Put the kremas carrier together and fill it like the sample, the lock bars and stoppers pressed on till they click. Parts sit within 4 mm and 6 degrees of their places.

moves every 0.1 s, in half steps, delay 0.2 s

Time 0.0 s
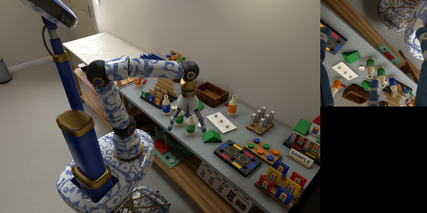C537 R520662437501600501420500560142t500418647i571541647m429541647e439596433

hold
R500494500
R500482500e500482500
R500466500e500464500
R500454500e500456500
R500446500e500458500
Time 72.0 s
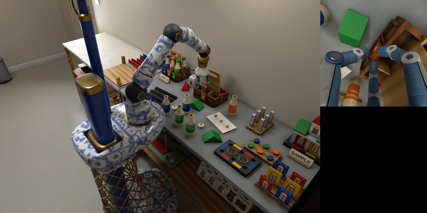C537 R551701573497600499574502567021t500482646i515509646m483510647e505593527

R395492501500498500500
R395498501500498500500
R395504501500498500500
R395508501500498500500
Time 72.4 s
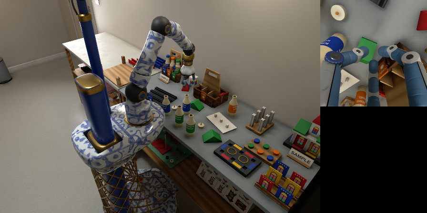C537 R529699574498600500573501568020t500482646i516509647m484509647e492585525

R397510502
R397512502499498502500
R395514501500496500500
R398514500
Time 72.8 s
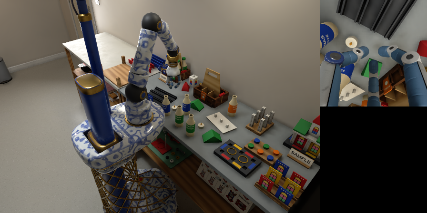C537 R506701575499600500572501569020t500482646i516509647m484509647e482581524

R398514500502498501500
R406514502502498501500
R419514501
R437514500500498500500
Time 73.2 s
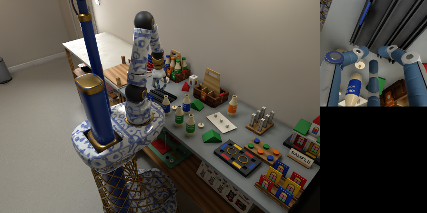C537 R484704575500600501571500571020t500482646i516509647m484509647e474579524

R454514500
R476510501
hold
hold
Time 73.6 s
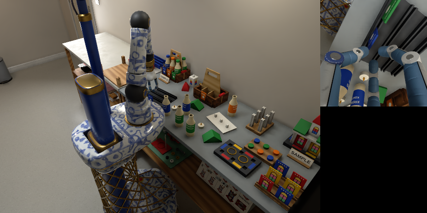C537 R473707575500600501570499571020t500482646i516509647m484509647e470580527

hold
R502524501
R502546501t500502500i498499500m503498500
R501548503t500505500i496498500m505497500
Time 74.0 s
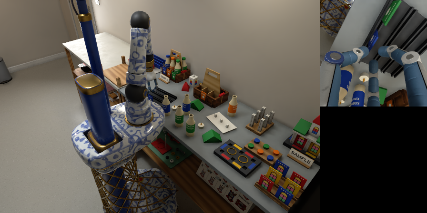C537 R473711576500600501570500571020t500482646i516509647m484509647e471581528

R500538500i496498500m505497500
R501520498t500505500i496498500m505497500
Rt500505500i496497500m505497500
R500500500t500505500i496497500m505497499
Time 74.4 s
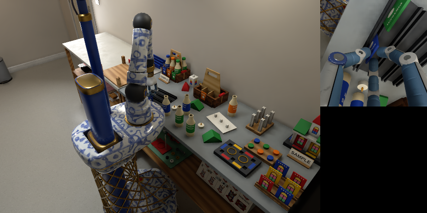C537 R473718576500600501570500571009t500488647i511507647m490506647e472585535

Rt500499500i495497500m501499499
Ri495497499
Ri494496499
Rt500508497i495497497m507495497
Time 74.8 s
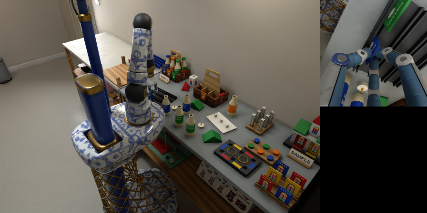C537 R473718576500600501570500571005t500487647i508505647m492505647e472585535

Rt500514494i491494493m513492493
R500496500t500517492i487491490m518490489
R504474500499500502500i487490490m515490490
R514454504t500514493m515490490
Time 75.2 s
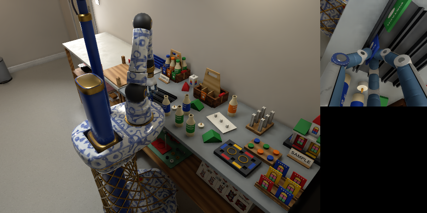C537 R473717576500600501570500571001t500490646i506504646m494505646e472584535

R545454511500502500500
R579464518497504501500
R598472524497506501500i485491490
R602476526i485491489
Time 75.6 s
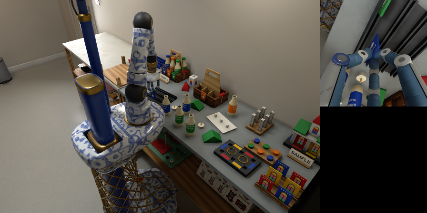C537 R483708578499600500571501570000t500490647i506504646m495505646e476582529

R601478523500504500500
R601480523500504500500m515490489
R603480524500504500500
R602480521500504500500
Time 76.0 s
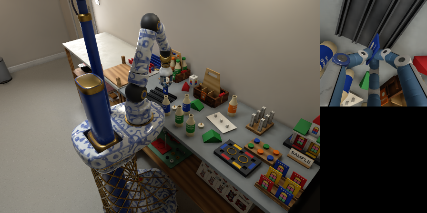C537 R505703583498600500574502568000t500490647i506505646m494505646e484584530

R603482518500504500500
R605484514498504499500e553528509
R603490509498504499500
R604494500500504500500
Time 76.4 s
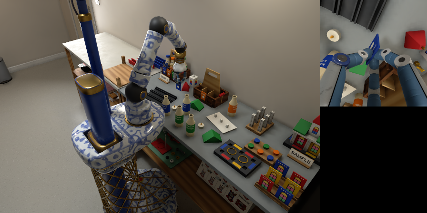C537 R528699587497600499576503565000t500490647i506505646m495505646e495590532

R596498495500504500500
R585502490500504500500
R565508490500504500500
R547510492
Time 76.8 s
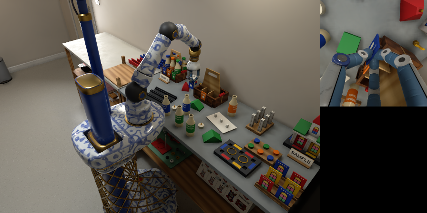C537 R549699586496600498578504563000t500490647i506505646m495505646e506597533

R526506496501502498500
R507502499
hold
hold
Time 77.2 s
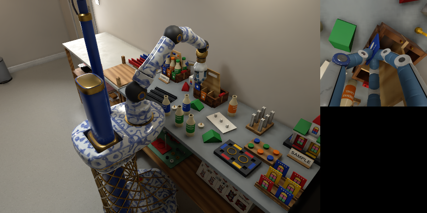C537 R556700584496600498579504562000t500490647i506505646m495505646e509600533

R498504499500500496500
R497506497501500492500
hold
hold
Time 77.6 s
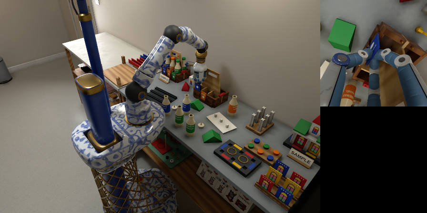C537 R555701584499600499579501562000t500490647i506505646m495505646e508599533

hold
hold
R500502500
R500504500
R502508501
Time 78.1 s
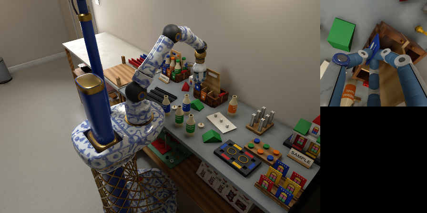C537 R555701584500600499579501562000t500490647i506505646m495505646e508599533

R502510501
R502510501
R500508500
R500508500
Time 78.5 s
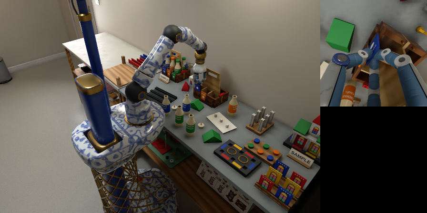C537 R556703584500600499579501562000t500490647i506505646m495505646e508600534

R500508500
R500508500
R500506500
hold
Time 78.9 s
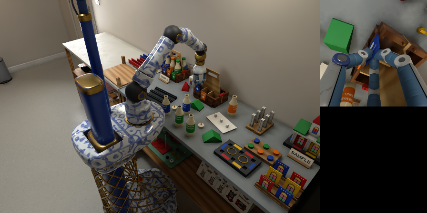C537 R556705584500600499579501562000t500490647i506505646m495505646e509601534

hold
hold
R500518500
R500538500t500510495i489493493m511492493
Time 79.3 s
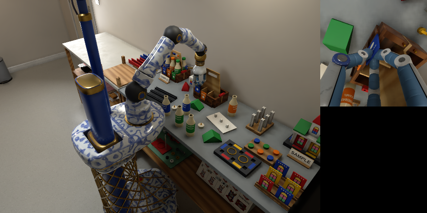C537 R556706584500600499579501562000t500490647i506505646m495505646e509601534

R500538500t500503499i496497498m504497498
R500528500t500499500i501500500m499500500
R500514500t500499500i501501500m499501500
R500504500t500499499i501501499m499501499
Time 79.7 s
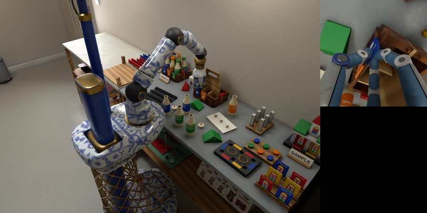C537 R556713584500600499579501562004t500488647i507505647m493505647e511604536

Rt500498499i502501499m498501499
Rt500495499i505503500m495503500
Ri505502501m495502501
Rt500498500i505502501m495501501
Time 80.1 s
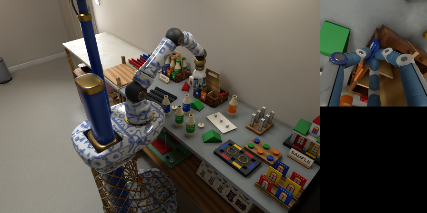C537 R556713584500600499579501562008t500485646i509507646m491507646e511604537

R500494500t500501500
R499472502i503501500
R491450505500504500500t500498500i504501500m497502500
R464444518500514500500t500492500i507504500m493504500
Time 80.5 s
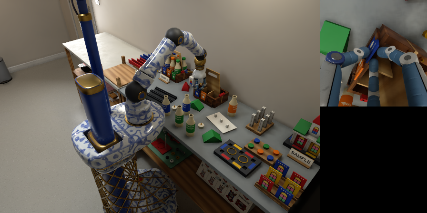C537 R556711585500600499579501562015t500484646i513508647m487508647e510603536

R436450534500526500500m493504500
R418460546500528500500
R410470549500526500500
R407480550500526500500i501500500
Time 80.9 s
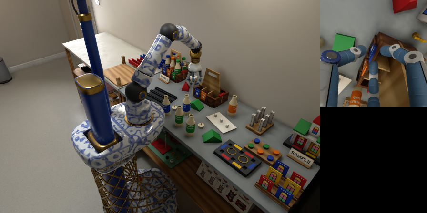C537 R544700591500600499587500549030t500476646i520512647m480512647e501597537

R407488550499526502500
R407498552501524503500
R407506552502524501500
R407514552500524500500
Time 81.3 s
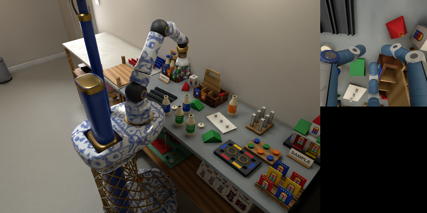C537 R523698603499600500595501531032t500476646i520512647m479512647e491594542

R408520554500524500500
R409522555502524501500
R410522553502522501500
R410522553501522498500
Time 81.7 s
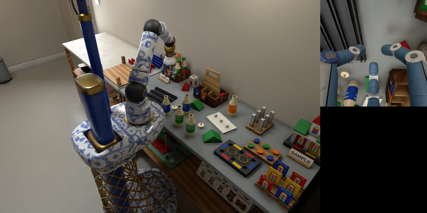C537 R503702615499600500599501513032t500476646i521512647m479512647e481597549

R409524555501524498500
R411526556502524501500
R415528557502524501500
R417532558502524501500
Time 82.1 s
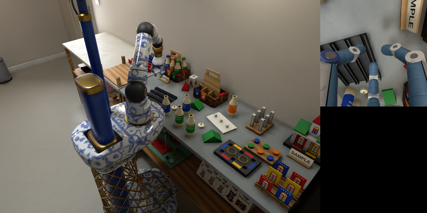C537 R484707627499600500600501495032t500476646i521512647m479512647e471603558

R420534562503524499500
R430534557501524498500
R439536552500522500500
R458534539502516501500
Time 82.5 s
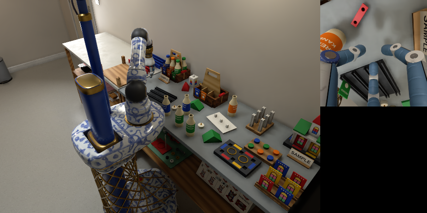C537 R466714640500600500597500477032t500476646i521512647m479512647e461616568

R475532524502510501500
R486518512502506501500
hold
hold
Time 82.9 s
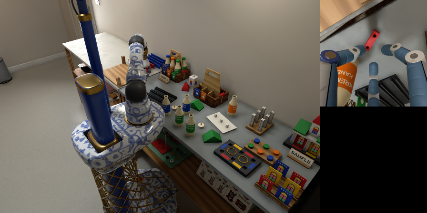C537 R460720647499600500595501468032t500476646i521512647m479512647e458626572

hold
hold
hold
R502524501
R503546503503500499500t500502500i497499500m503498500
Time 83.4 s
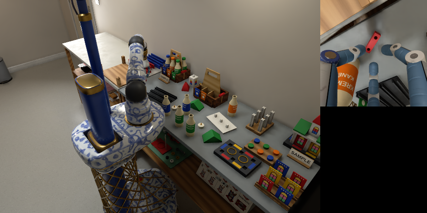C537 R459720647499600500595501468032t500476646i521512647m479512647e458625572

R503548503t500504500i495497500m505497500
R500538500t500504500
R500522500t500504500i495497500m505497500
Rt500504501i495497500m505497500
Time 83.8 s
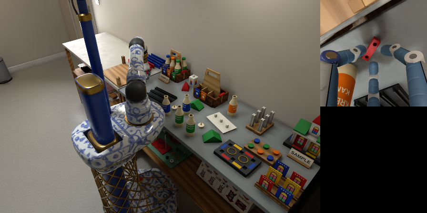C537 R460730647500600501595501468024t500479646i517510647m483510647e458631574

Rt500502501i495497500m505497500
Rt500499500i500500499m505497500
Rm506496499
Rm506496499
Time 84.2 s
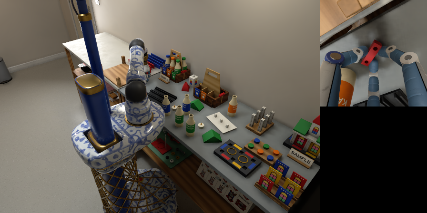C537 R460731647500600502595501468018t500481648i513508647m486508648e457631574

Rt500503499i499499500m503498499
Rt500508497i493496497m506496496
Rt500512495i488493494m510493493
Rt500513494i488492493m512491491
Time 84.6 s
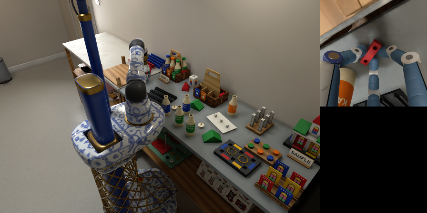C537 R460731647500600502595501468016t500480647i514508646m490506647e457631574

Rt500512495m512491492
Ri495494497m508491494
hold
Ri493494496m506491495
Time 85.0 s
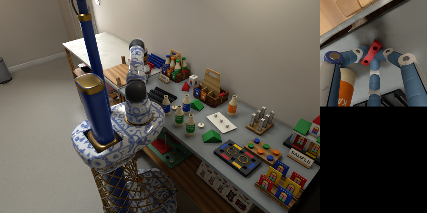C537 R460731647500600502595501468008t500481647i507506643m495506645e457631574

hold
R501496498
R502474494
R507450490498504499500m509492494
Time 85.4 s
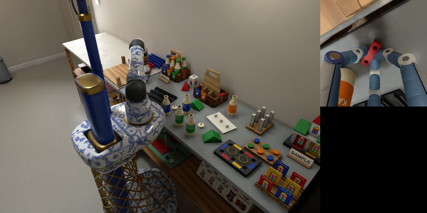C537 R460731647500600502595501468008t500481647i507506644m495506645e457631574

R520434474499508497500
R534430456499512497500
R551432446497514497500
R563440444497514497500
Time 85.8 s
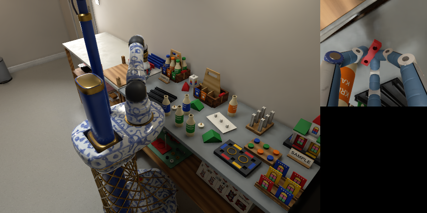C537 R463720643501600501593500464008t500481647i507506644m495506645e458618569

R574450449495514496500
R582458454495514496500e535460469
R586466460497514497500
R592470463498514495500
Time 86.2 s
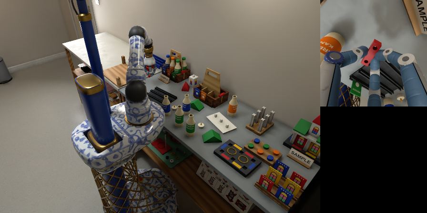C537 R477708631503600500589497454008t500481647i507506644m495506645e464605560

R595472466496512494500
R594476468495512496500
R596478469497512497500
R596480469497514497500
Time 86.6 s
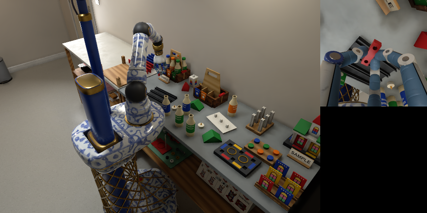C537 R497701623506600497584493446008t500481647i507506644m495506645e471601556

R598484469497514497500
R598486469497512497500
R598490469497512497500
R598494470497514497500
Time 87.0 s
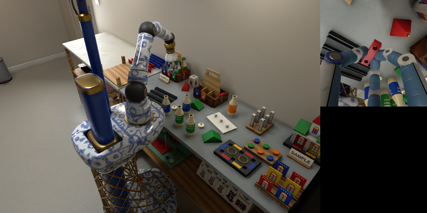C537 R521697615508600494577490437008t500481647i507506644m495506645e479601554

R597502471497514497500
R599510472495514496500
R596518473495512496500
R593526474498512495500
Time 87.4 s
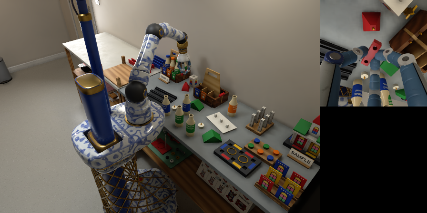C537 R540697609509599491571487430008t500481647i507506644m495506645e489606555

R584532477498514495500
R569536481497512497500
R547538487499508497500
R528536490
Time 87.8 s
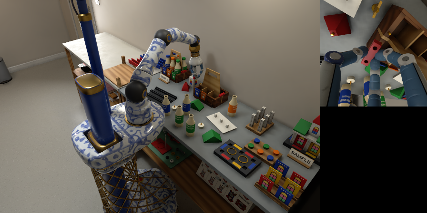C537 R559703603510599487563484424008t500481647i507506644m495506645e499616557

R512520497
hold
R500500500
Ri493494495m508491494
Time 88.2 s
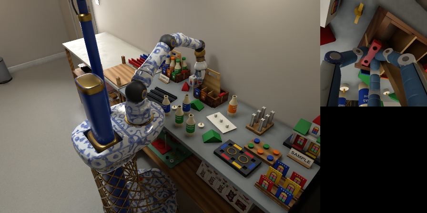C537 R565709602511599487561483423008t500481647i507506644m495506645e502620557

hold
R499502497498502499500
R498504495498504499500
R499504497
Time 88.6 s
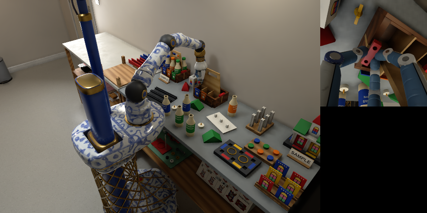C537 R564709601511598486561482422008t500481647i507506644m495506645e502620557

hold
hold
hold
R501502498499500502500
R501506498
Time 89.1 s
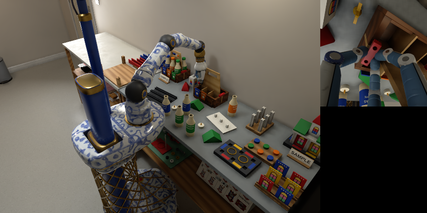C537 R564710601511598486560482422008t500481647i507506644m495506645e502620558

R501508498499498502500
R501510498
R500508500
hold
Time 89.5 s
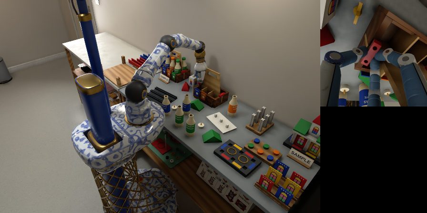C537 R564711601510598485561482422008t500481647i507506644m495506645e503621558

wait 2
R501500498t500506497i497497498m504495497
Rt500500499i499500500m501500500
Rt500499500i501501500m499501500
R500500500t500499500i501501500m498501500
Rt500499500i502501500m498501500
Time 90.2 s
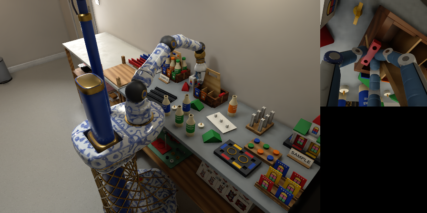C537 R564712601510598486560482422010t500479647i508506644m494506645e503622558

Rt500498500i503502500m498501500
Rt500496500i509505502m491504501
Ri512505502m489504501
Rt500500499i510504502m490503501
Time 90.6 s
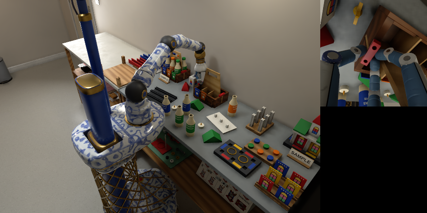C537 R564712601510598485560482422017t500476647i511508644m491508645e503622558

Rt500503500i504501502
Rt500503500i501500501
hold
hold
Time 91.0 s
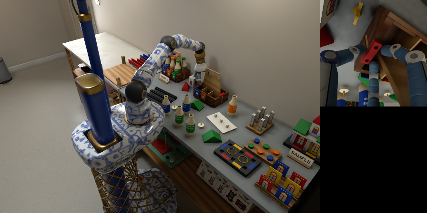C537 R564712601510598485560482422029t500477647i520512646m482511646e503622558

hold
R500486500t500506500i496497500m504498501
R501474503503500499500
R501480503t500506500i495498500m504498500
Rt500506500i495498500m505497500
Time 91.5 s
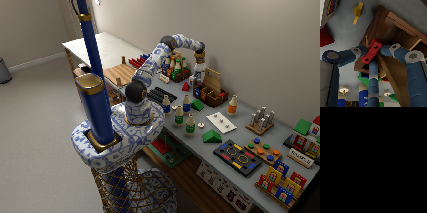C537 R564710601510598486560483422024t500481647i518510647m482510647e502620557

Rt500506500i495498500m505497500
Rt500506500i495497500m505497500
Rt500506500i495497500m505497500
Rt500506500i495497500m505497500
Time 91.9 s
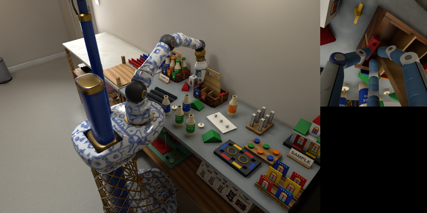C537 R565709601510599487560483422011t500488647i513508647m488507647e502620557

Rt500505499i495497499m505497499
Ri495497499m505497499
Rt500504498i497498498m504497498
R498508499t500505498i495497497m506496497
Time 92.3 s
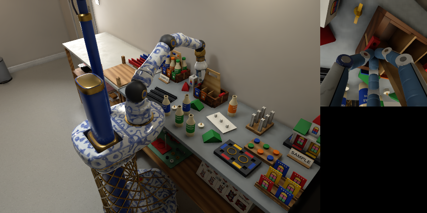C537 R565709601510599487560483422000t500493647i508505647m492505647e502620557

R498516499
R500518500t500505498
R501524498t500511494i487491491m514491490
R503530499t500518489i478486483m523485482
